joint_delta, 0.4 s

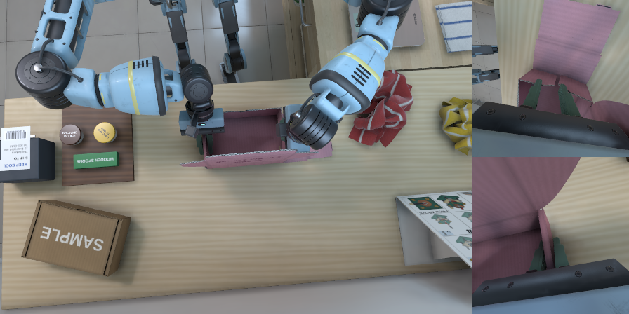R joints 130 24 -101 112 -123 85 -81, 559 -75 32, 61 -8 -78, -13 -99 0, 14. L joints 136 25 -102 75 -64 94 -48, 558 145 73, -20 -5 -98, 97 -13 -19, 34. Torso joints 365. Base. Camera 695 -34 860, -12 4 -99, 21 98 2

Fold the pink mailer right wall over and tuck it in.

R500500500499499499499494 L490496495493499500496501 B500500500
